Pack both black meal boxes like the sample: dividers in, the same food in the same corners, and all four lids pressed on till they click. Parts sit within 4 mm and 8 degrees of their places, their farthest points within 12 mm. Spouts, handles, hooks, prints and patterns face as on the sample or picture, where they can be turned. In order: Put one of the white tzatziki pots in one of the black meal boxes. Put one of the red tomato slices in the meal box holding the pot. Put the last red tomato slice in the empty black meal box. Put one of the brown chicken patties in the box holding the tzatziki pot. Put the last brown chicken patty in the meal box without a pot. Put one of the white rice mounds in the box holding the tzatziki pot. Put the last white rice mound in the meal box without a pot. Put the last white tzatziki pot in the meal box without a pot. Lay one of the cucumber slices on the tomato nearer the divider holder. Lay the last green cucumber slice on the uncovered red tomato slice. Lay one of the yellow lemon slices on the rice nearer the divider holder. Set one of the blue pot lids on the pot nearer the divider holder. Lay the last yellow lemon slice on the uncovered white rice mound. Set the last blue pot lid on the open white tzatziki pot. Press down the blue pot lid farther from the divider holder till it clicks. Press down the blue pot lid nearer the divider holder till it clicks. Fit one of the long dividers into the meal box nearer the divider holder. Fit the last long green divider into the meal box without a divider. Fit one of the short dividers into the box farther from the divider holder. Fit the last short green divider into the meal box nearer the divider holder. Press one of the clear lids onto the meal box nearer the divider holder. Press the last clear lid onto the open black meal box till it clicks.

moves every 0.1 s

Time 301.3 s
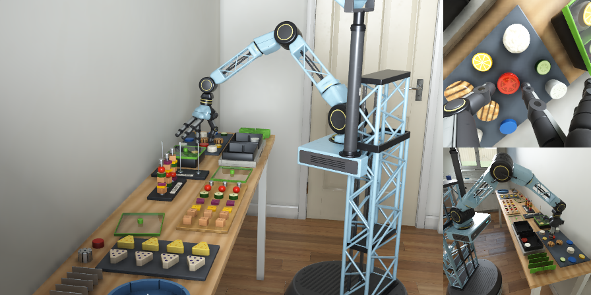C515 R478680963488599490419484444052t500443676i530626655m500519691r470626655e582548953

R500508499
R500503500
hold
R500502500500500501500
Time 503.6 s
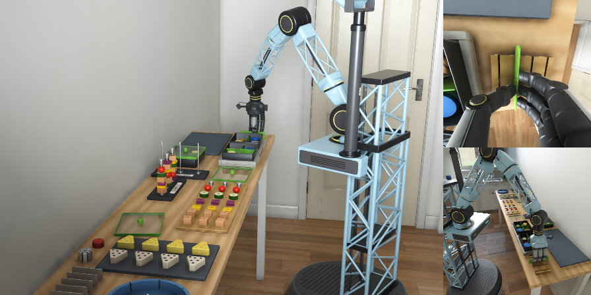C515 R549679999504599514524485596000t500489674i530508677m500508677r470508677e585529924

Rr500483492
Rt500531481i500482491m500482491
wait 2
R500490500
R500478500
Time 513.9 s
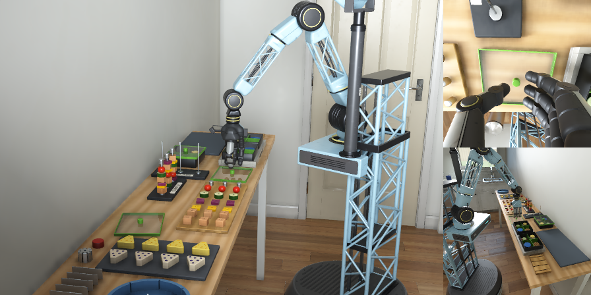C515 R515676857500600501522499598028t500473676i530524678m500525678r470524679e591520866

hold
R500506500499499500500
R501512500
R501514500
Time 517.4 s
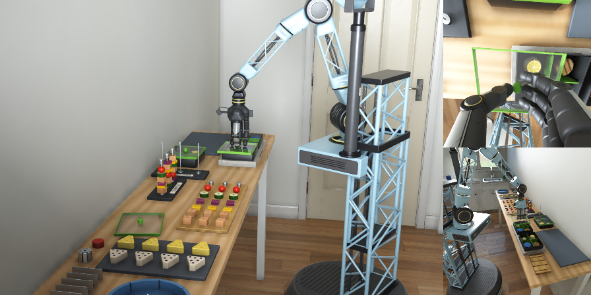C515 R523663895500600499520501598015t500480675i530514677m500519678r470515677e605513881

R513500561
R512500561
R513500561
R513500561
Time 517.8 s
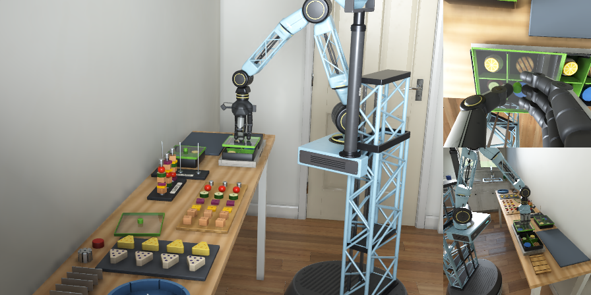C515 R528663922500600499519501598015t500480675i530514677m500519678r470515677e604513889

R512499561
R512499561501499500500
R512500559
R512500555
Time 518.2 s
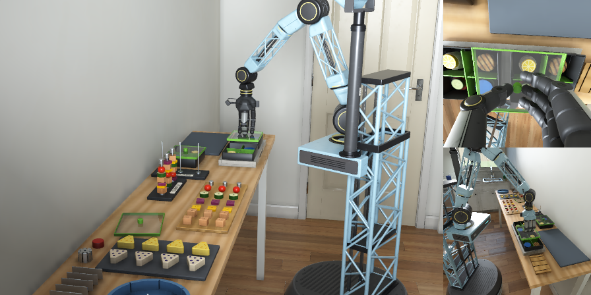C515 R534663949500600499518501598015t500480675i530514677m500519678r470515677e601515898

R510502544
R506507529
R503507515
R501503505
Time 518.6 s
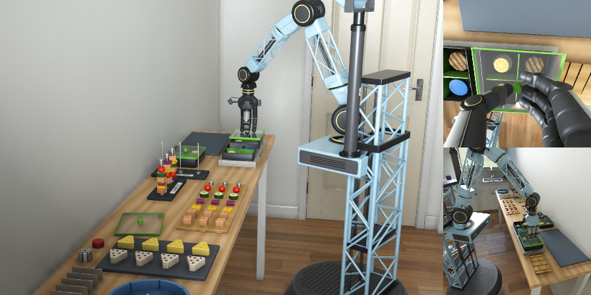C515 R536665963500600499518501598015t500480675i530514677m500519678r470515677e597518904

hold
hold
hold
hold
hold
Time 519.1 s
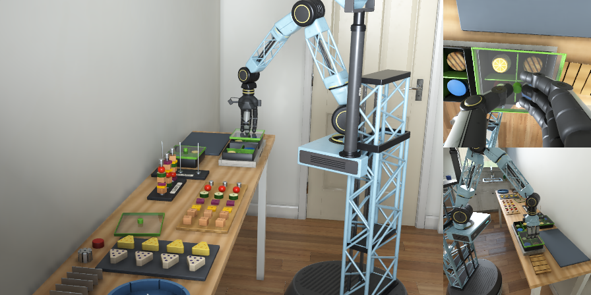C515 R537665963500600500518500598015t500480675i530514677m500519678r470515677e597518904

hold
R499504500500499500500
R499507499
R499508499500499501500
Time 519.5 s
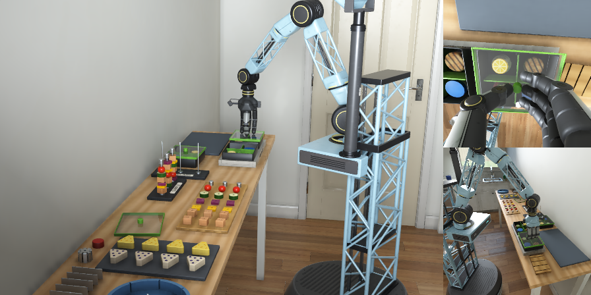C515 R536668963500600500517500599015t500480675i530514677m500519678r470515677e596518904

R500506499
R500506500
R500506500
hold
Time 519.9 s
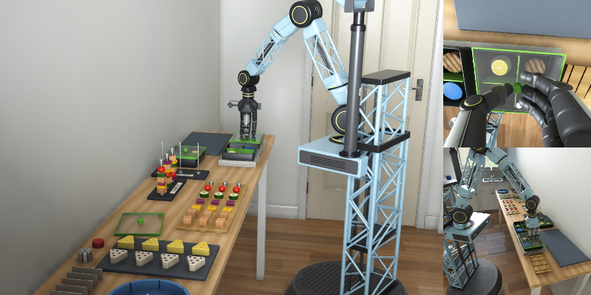C515 R536669963499600500517500599015t500480675i530514677m500518678r470515677e595519905

hold
R500506499
R500510499
R500514499
R500517499t500505499m500495500
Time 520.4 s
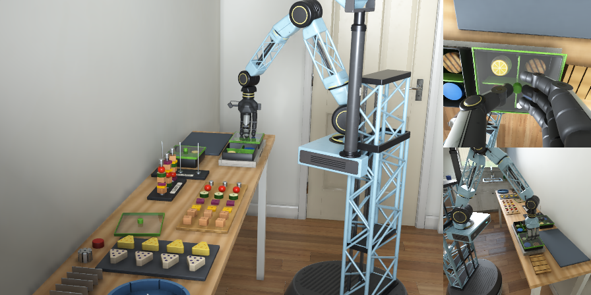C515 R536670962499600500517500599015t500480675i530514677m500519677r470515677e595519905

hold
hold
R500512499
R501507499
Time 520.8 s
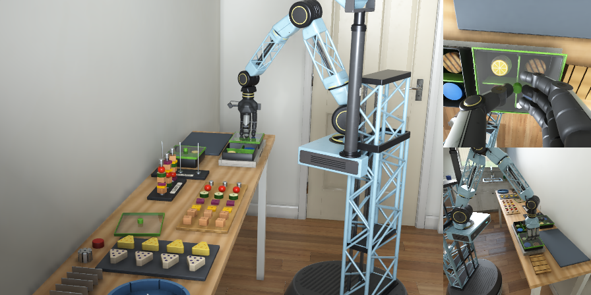C515 R536670962500600500517500599015t500480675i530514677m500519677r470515677e595519905

R501503500
R501499500
R501499500
R501499500
hold
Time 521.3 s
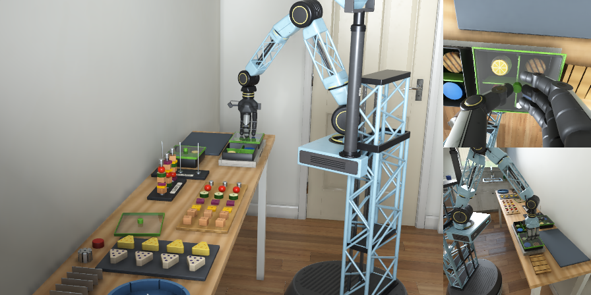C515 R536669962499600500517500599015t500480675i530514677m500519679r470515677e595519905

hold
Rt500506498i500499500r500499500
Rm500494498
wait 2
Rt500503499m500497499
Rt500499500m500500501
Ri500501500m500501500r500501500
Rt500499500i500502500r500502500
Rt500499500m500501499
Rt500499500i500502500m500502500r500502500
Rt500495500i500506500m500505500r500505500
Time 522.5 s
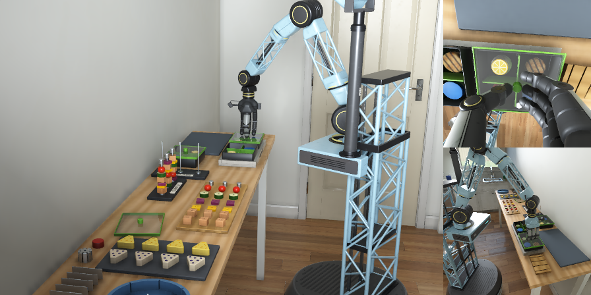C515 R536669963499600500517500599019t500478676i530515677m500521679r470516677e596519905

Rt500495500i500508501r500506501
Ri500507501r500506501
Rm500501499r500504501
hold
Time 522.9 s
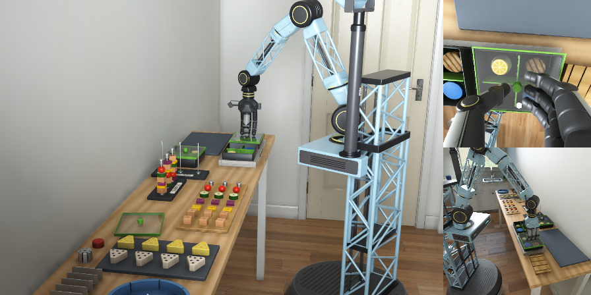C515 R536669963499600500517500599027t500474676i530523678m500525678r470523678e595519905

Ri500502500
hold
Rr500501500
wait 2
R500489500
R500476500
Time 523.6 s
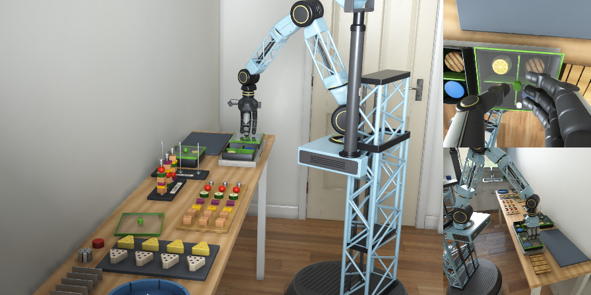C515 R536666962499600500517500599028t500474676i530525678m500525678r470524678e597518904

R500460500
R500449501
R500443500
R501445500
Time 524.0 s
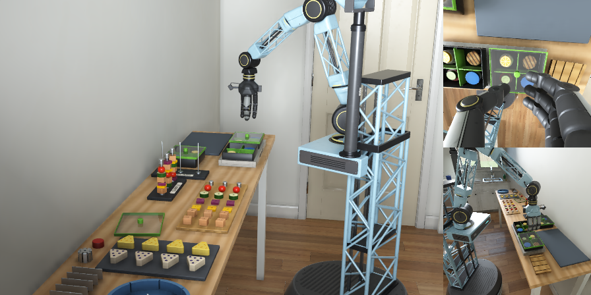C515 R536644962499600500517500599028t500474676i530525678m500525678r470524678e609513899

R500458500
R500472500
R499486500
R500496500
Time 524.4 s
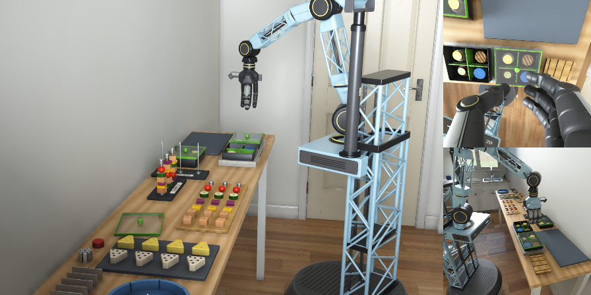C515 R536633962499600500517500599028t500474676i530525678m500525678r470524678e616511897

hold
hold
hold
B500500503
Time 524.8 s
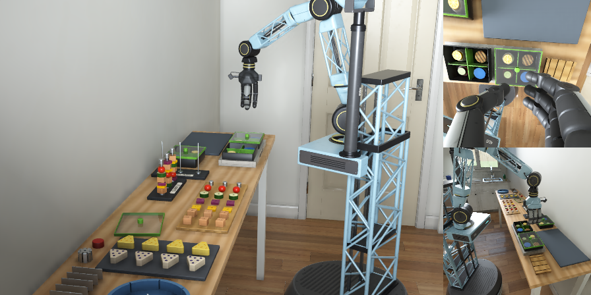C515 R536634962499600500517500599028t500474676i530525678m500525678r470524678e615511897

B500500507
B500500513
B500500518
B500500523
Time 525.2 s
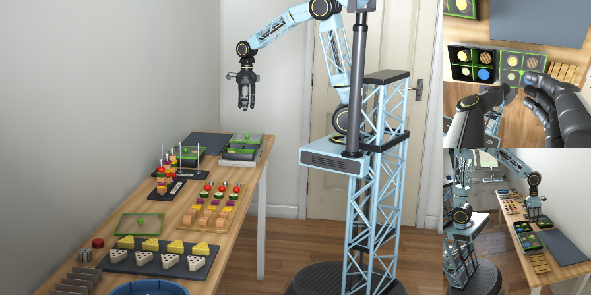C515 R532634957499600500512500599028t500474676i530525678m500525678r470524678e615511895

B500500528
R500500499 B501500533
B501500537
B500500542
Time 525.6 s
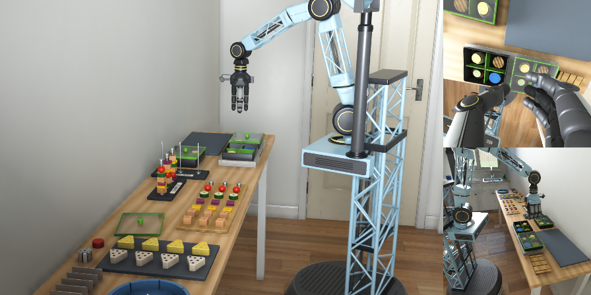C515 R524634944500600500502500600028t500474676i530525678m500525678r470524678e613511891

B500500547
B500500550
R499500500 B501500554
B501500558
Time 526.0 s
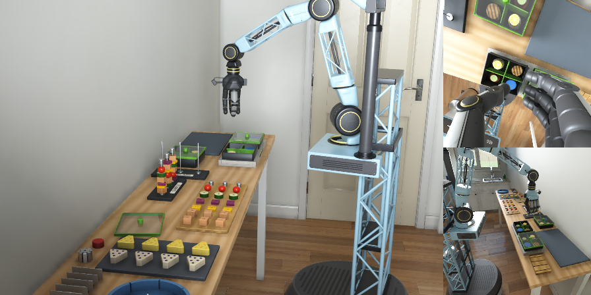C515 R515634922500600500486500599028t500474676i530525678m500525678r470524678e611511884

B501500562
B500500565
B500500568
B501500571
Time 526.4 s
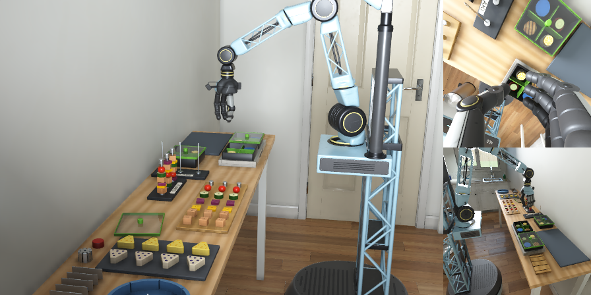C515 R508634892500600500467500594028t500474676i530525678m500525678r470524678e610511875

B501500573
B501500576
R501500499 B501500577
B501500578
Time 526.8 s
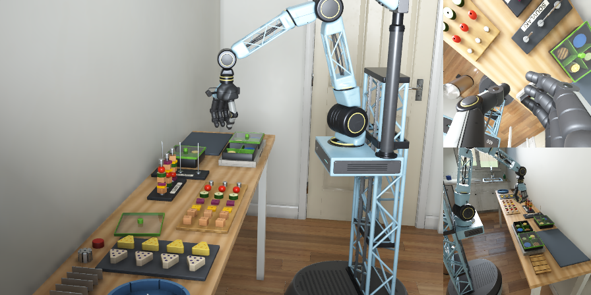C515 R508634858500600500446500584028t500474676i530525678m500525678r470524678e611511865

R500500500 B501500580
B501500581
B500499581
B500499581
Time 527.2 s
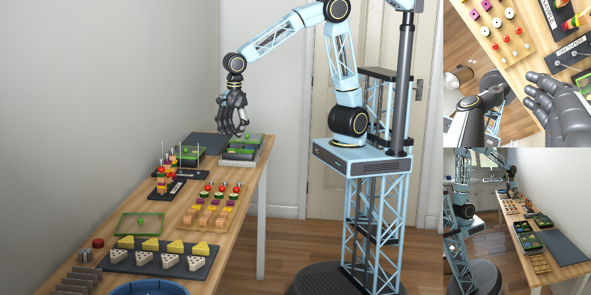C515 R517634822500600500427500568028t500474676i530525678m500525678r470524678e614511854

B501499580
B501499580
B501499580
B501499578
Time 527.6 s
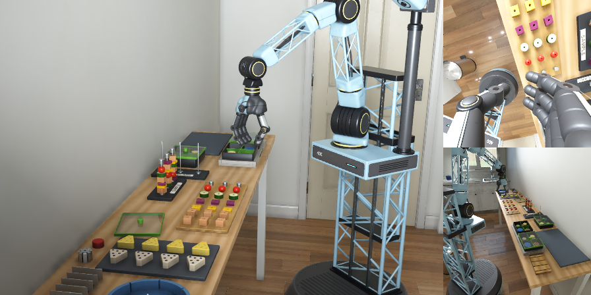C515 R534634790500600500412500548028t500474676i530525678m500525678r470524678e621511844

B501499576
B501499575
B501499573
B501499570
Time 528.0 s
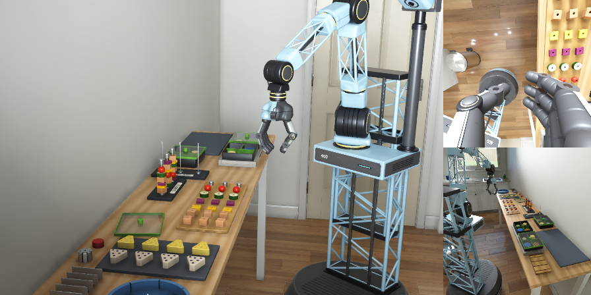C515 R556634764500600500404500527028t500474676i530525678m500525678r470524678e629511837

B501499567
B501499564
B501499561
B501499558
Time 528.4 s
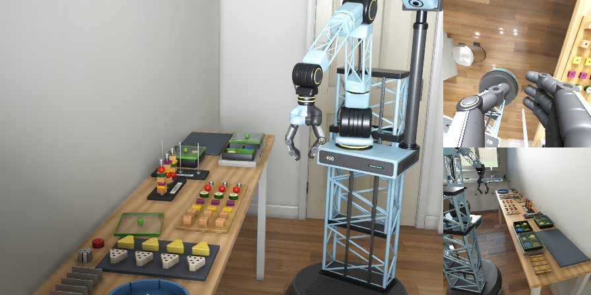C515 R579634747500600500400500508028t500474676i530525678m500525678r470524678e637511832

B501499554
R499500501 B501499550
B501499545
B501499541
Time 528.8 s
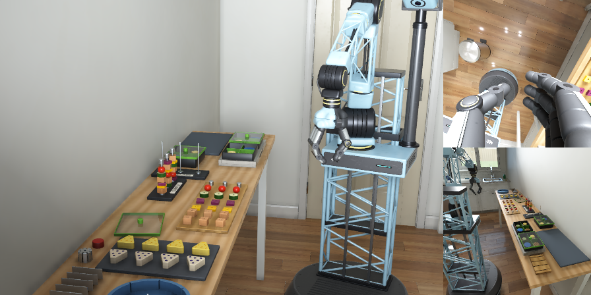C515 R598634737500600500400500493028t500474676i530525678m500525678r470524678e643511830

B501499536
B501499532
B500499527
B500499522
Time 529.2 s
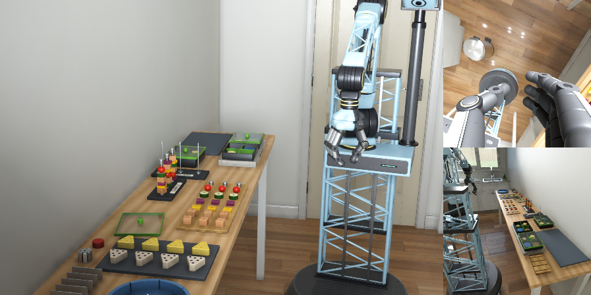C515 R612634732500600500401500484028t500474676i530525678m500525678r470524678e648511829

B501499515
R498500500 B501499511
B501499507
B504499500
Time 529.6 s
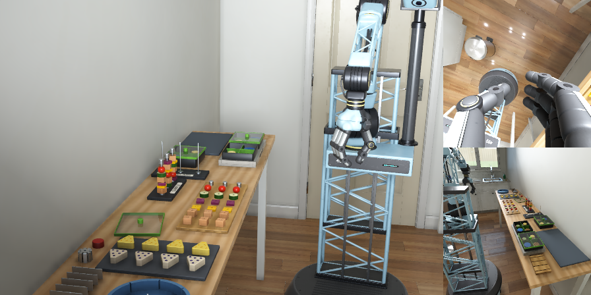C515 R615634731500600500402500481028t500474676i530525678m500525678r470524678e649511828

B514498490
B528498481
B542498480
B551499476
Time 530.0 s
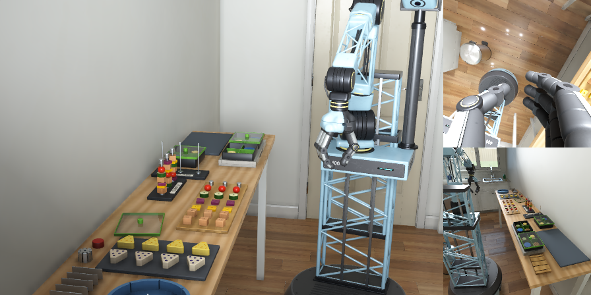C515 R597634722500600499400500490028t500474676i530525678m500525678r470524678e642511819

R499500499 B554499471
B553499469
B547499472
B536500479
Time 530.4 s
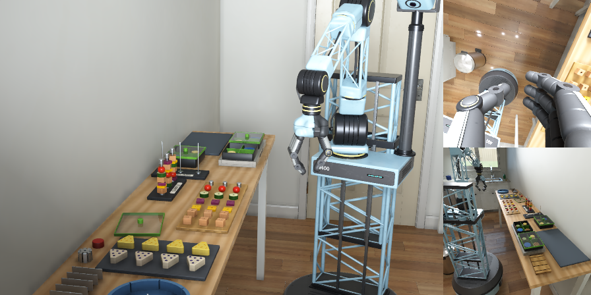C515 R573634709500600500400500501028t500474676i530525678m500525678r470524678e627511799

B522500490
R502499502
hold
hold
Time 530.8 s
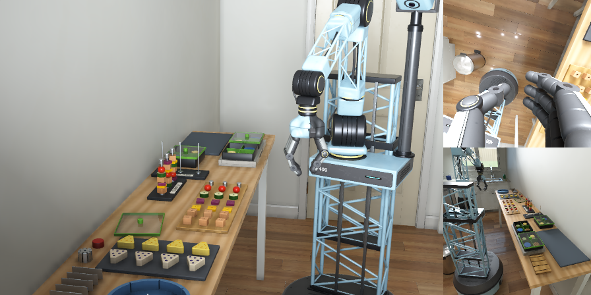C515 R571634706500600500400500501028t500474676i530525678m500525678r470524678e623511795

hold
hold
hold
hold
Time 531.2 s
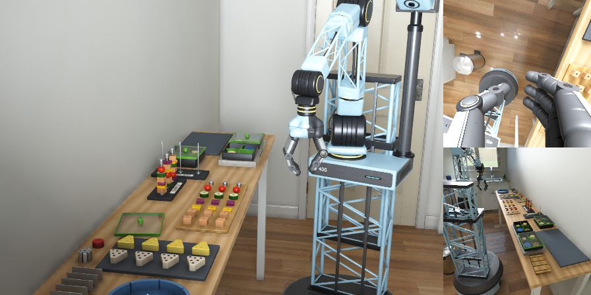C515 R570634707500600499400500501028t500474676i530525678m500525678r470524678e623511795

hold
hold
R490503501500503500500
R477506502500507500500
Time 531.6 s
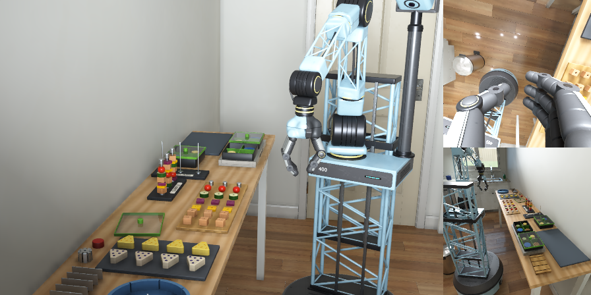C515 R567635707500600500400500505028t500474676i530525678m500525678r470524678e623511794

R462510504500512500500
R451513505500516500500
R443516506500518500500
R440517506500520500500
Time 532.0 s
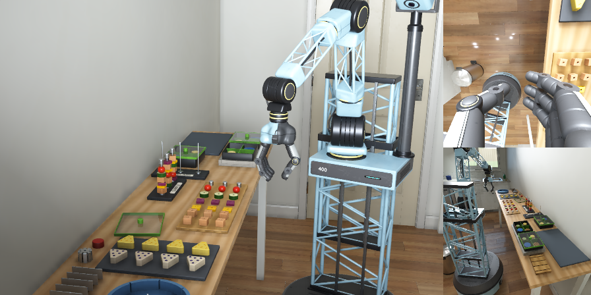C515 R545641709501600500404501529028t500474676i530525678m500525678r470524678e616515784

R439516507500520501500
R439516507500520501500
R439517506500519501500
R439517506499519501500
